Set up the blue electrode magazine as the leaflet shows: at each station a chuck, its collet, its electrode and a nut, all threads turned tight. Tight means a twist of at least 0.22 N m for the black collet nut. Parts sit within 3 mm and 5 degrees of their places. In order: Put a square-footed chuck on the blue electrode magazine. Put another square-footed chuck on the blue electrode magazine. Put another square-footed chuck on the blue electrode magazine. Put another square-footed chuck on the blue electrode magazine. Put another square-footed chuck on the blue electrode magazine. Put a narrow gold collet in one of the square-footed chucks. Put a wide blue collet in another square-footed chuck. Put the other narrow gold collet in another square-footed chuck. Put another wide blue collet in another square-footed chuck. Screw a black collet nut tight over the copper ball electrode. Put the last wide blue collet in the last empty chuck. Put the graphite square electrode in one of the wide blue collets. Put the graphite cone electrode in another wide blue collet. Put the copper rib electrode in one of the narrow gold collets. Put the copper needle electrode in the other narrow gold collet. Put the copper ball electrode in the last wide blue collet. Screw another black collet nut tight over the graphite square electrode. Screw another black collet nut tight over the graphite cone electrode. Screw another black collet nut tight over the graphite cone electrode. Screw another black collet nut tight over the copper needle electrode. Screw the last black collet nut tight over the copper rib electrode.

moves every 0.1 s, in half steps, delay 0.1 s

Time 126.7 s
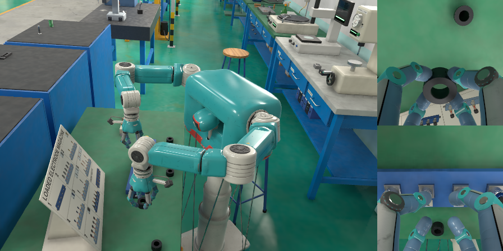C531 R452694539500600499572500569031t500478623i522500623m500522623r477500623e437642609 L477694448501600501550500414029t500521623i521500622m500478623r479500623e547633430

R464504619 Lt499481490m494527486
R463502617e519486623 Lt499481490m494527486
R463502617500500500500e531480621 Lt499481490m494527485
R463504617e541478615 Lt499481490m494527485
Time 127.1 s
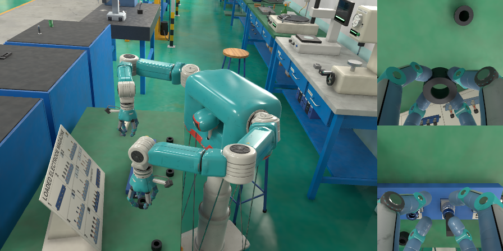C531 R444695564500600499572500569032t500478623i522500623m500523623r477500623e438640636 L477694448501600501550500414029t500521623i521500622m500478623r479500623e547632430

R463504617 Lt499481490m494526486e503494501
R463502617 Lt499481490m494526486
R463502617 Lt499481490m494526486
R463506617 Lt499481490i478500488m494526486
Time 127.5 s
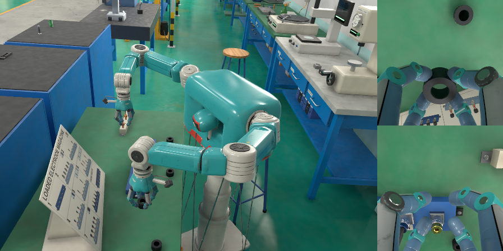C531 R436696590500600499572500569032t500478623i522500623m500523623r477500623e449635661 L477694448500600500550500413029t500521623i521500622m500478623r479500623e547631430

R467512605 Lt499481490m494526486
R474524585 Lt499481490m494526486
R482528554 Lt499481490m494527486
R492520524 Lt499481490m494527486
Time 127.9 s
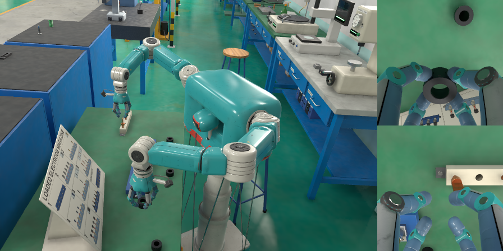C531 R429700612501600500572500569032t500478623i522500623m500523623r477500623e462630675 L477694448501600501550500414029t500521623i521500622m500478623r479500623e547632430

R498508505 Lt499481490m494527486
Lt499481490m494527485
Lt499481490m494526485
Lt499481490m494526486
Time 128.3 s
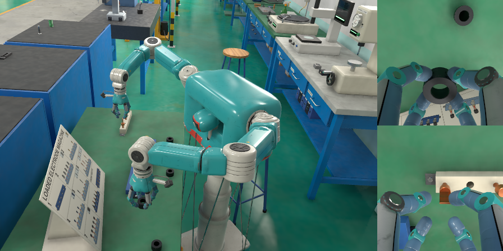C531 R428703615500600500572500569032t500478623i522500623m500523623r477500623e463631676 L477694448501600501550500414029t500521623i521500622m500478623r479500623e547632430

Lt499481490m494526486
R504502505 Lt499481490i477500488m494527486
R505510513 Lt499481490m494527486
R505522513 Lt499481490m494527486
R503536507 Lt499481490m494527485
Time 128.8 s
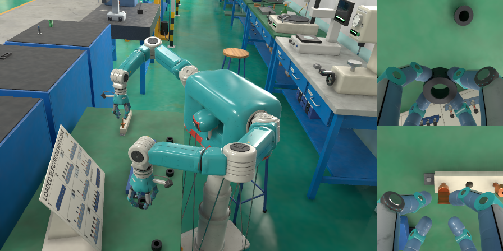C531 R428704616500600500572500570032t500478623i522500623m500523623r477500623e463631676 L477694448501600501550500414029t500521623i521500622m500478623r479500623e547632430

R501546502 Lt499481490m494527485
R500548500 Lt499481490i478500488m494526485
R503538501 Lt499481490m494526486
R503522501 Lt499481490m494526486
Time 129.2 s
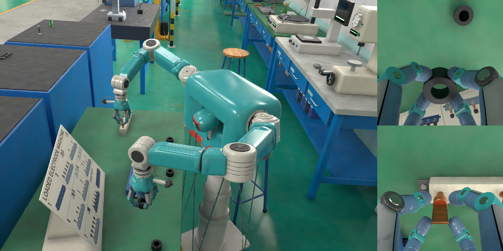C531 R428714617501600500572499570032t500478623i522500623m500523623r477500623e462634676 L477694448501600501550500414029t500521623i521500622m500478623r479500623e547632430

R503510501 Lt499481490m494527486
Lt499481490m494527486
Lt499481490m494527486
Lt499481490m494527486
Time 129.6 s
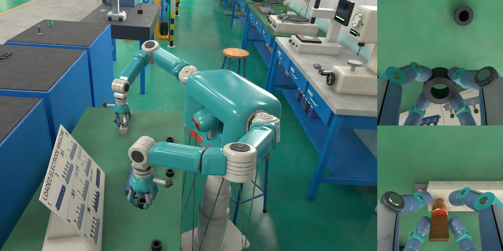C531 R429717617500600500572500570032t500478623i522500623m500523623r477500623e461636675 L477694448501600501550500414029t500521623i521500622m500478623r479500623e547632430

Lt499481490m494527485
R500496500498498501500t500509500i492500500m500492500r509500500 Lt499481490m494527485
Rt500512500i489500500m500489500r512500500 Lt499481490m494526486
Rt500511500i489500500m500489500r512500500 Lt499481490m494526486
Ri495500500m500495500r507500499 Lt499481490m494527486
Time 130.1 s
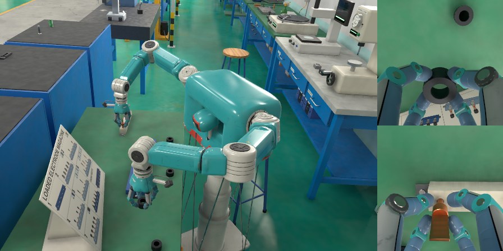C531 R428717617500600499571500570021t500484624i518500623m500518623r482500624e461635676 L477694448501600501550500414029t500521623i521500622m500478623r479500623e547632430

Rt500502499i499500499m500498499r503500498 Lt499481490m494527486
Rt500510494i487500492m500486492r515500491 Lt499481490m494527486
R503492501t500517489i477500485m500476485r524500484 Lt499481490m494526485
R503480501t500517489i476500485m500475484r525500484 Lt499481490m494526485
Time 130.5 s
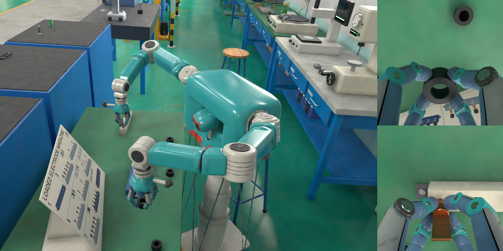C531 R428717617500600499571500570013t500488624i514500623m500515623r487500623e461635676 L477694448501600501550500414029t500521623i521500622m500478623r479500623e547632430

R501464502t500518488i475500483m500474482r526500482 Lt499481490m494526486
R500450500t500519487i474500481m500472480r528500480 Lt499481490m494526486
R508442482i473500481 Lt499481490i477500488m494527486
R522440451t500520487m500471480 Lt499481490m494527486
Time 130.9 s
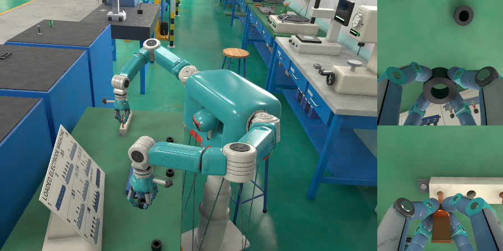C531 R428711617500600499571500570011t500489623i512500622m500514622r488500623e463633676 L477694448501600501550500414029t500521623i521500622m500478623r479500623e547632430

R534452421502498499500m500471479r529500479e460506462 Lt499481490m494527486
R541470399e442518443 Lt499481490m494527485
R544482391 Lt499481490m494527485
R545486389 Lt499481490i478500488m494526485
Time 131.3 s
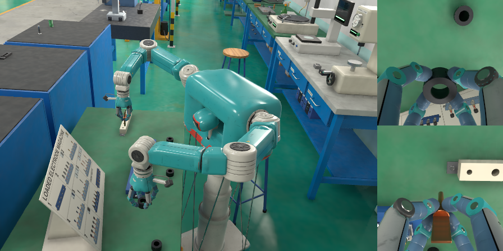C531 R434701601500600500571500571011t500489623i512500622m500514622r488500623e455634669 L477694448501600500550500414029t500521623i521500622m500478623r479500623e547631430

R545486389 Lt499481490m494526486
R545488389 Lt499481490m494526486
R545488389 Lt499481490m494527486
R545488389e462512382 Lt499481490m494527486
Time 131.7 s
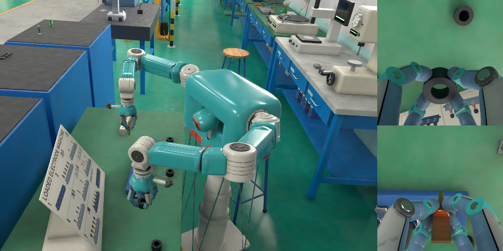C531 R444699577500600500571500571011t500489623i512500622m500514622r488500623e442640649 L477694448501600500550500414029t500521623i521500622m500478623r479500623e547631430

R545488389e474506380 Lt499481490m494527486
R545488389 Lt499481490m494527486
R546488390 Lt499481490m494527486
R545488389 Lt499481490m494527485
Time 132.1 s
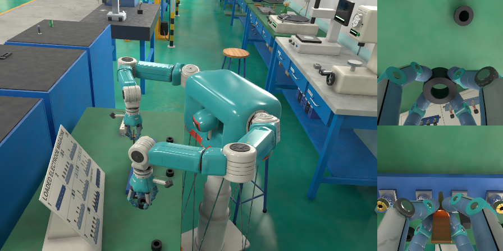C531 R453697552500600500571500571011t500489623i512500622m500514622r488500623e436643622 L477694448501600500550500414029t500521623i521500622m500478623r479500623e547632430

R541498401500498500500 Lt499481490m494526485
R535512418 Lt499481490m494526486
R523520448 Lt499481490m494526486
R511516479 Lt499481490m494527486
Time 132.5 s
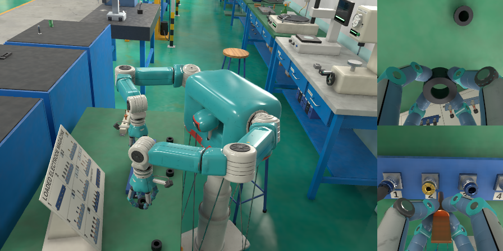C531 R461697530500600500570499571011t500489623i512500622m500514622r488500623e438644599 L477694448501600501550500414029t500521623i521500622m500478623r479500623e547632430

R503508497 Lt499481490m494527486
R501500502498500501500 Lt499481490m494527486
Lt499481490m494527486
Lt499481490m494527485
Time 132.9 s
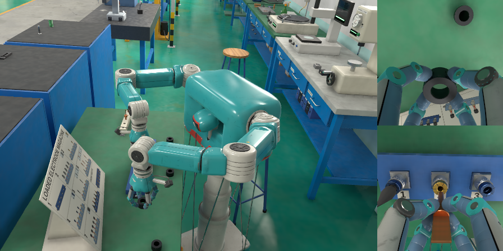C531 R462700527500600500570500571011t500489623i512500622m500514622r488500623e439646596 L477694448501600501550500414029t500521623i521500622m500478623r479500623e547632430

Lt499481490m494526485
Lt499481490m494526486
Lt499481490m494526486
R502502499 Lt499481490m494527486
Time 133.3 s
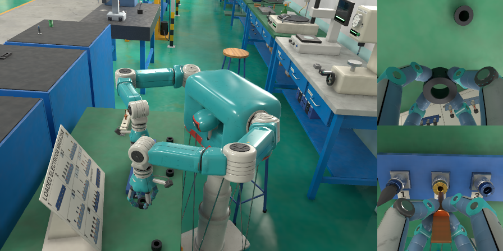C531 R462700527500600499570500571011t500489623i512500622m500514622r488500623e439646596 L477694448501600501550500414029t500521623i521500622m500478623r479500623e547632430

R502506499500498500500 Lt499481490m494527486
R502508499500496500500 Lt499481490m494527486
R502508499 Lt499481490m494527486
R502508499 Lt499481490m494526485
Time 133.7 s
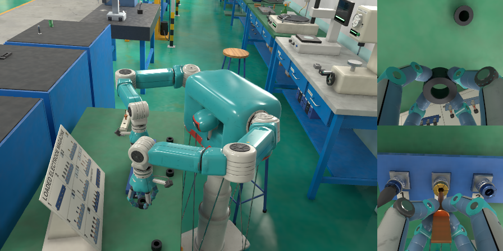C531 R462702527500600500569500572011t500489623i512500622m500514622r488500623e439647596 L477694448501600501550500414029t500521623i521500622m500478623r479500623e547632430

R501506502 Lt499481490m494526485
R501506502 Lt499481490m494526486
R503508501 Lt499481490m494526486
R503508501 Lt499481490m494527486
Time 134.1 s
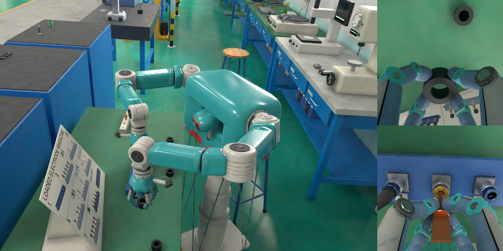C531 R462704527500600500569500572011t500489623i512500622m500514622r488500623e439648596 L477694448501600501550500414029t500521623i521500622m500478623r479500623e547632430

R503508501i474501482r528501480 Lt499481490m494527486
R503508501 Lt499481490m494527486
R503508501 Lt499481490m494527486
R502508499 Lt499481490m494527486
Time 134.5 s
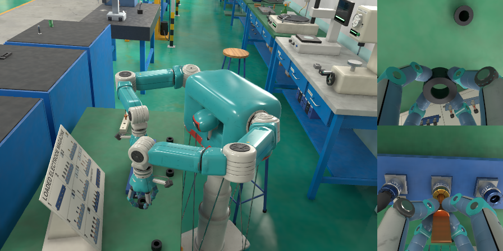C531 R462706527500600500569500572011t500489623i512500622m500514622r488500623e439649595 L477694448501600501550500414029t500521623i521500622m500478623r479500623e547632430

R500508500 Lt499481490m494526486
R501506502 Lt499481490m494526486
R503506501 Lt499481490m494526486
R503508501 Lt499481490m494526486
